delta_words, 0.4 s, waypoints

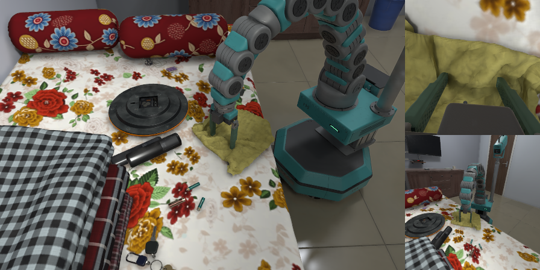R 62 757 750, 0 100 0, -71 0 71, 78. Camera 771, -1 70 71, 100 1 0

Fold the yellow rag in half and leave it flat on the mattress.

R right 2 down 5 away 24 ccw 16 open 1
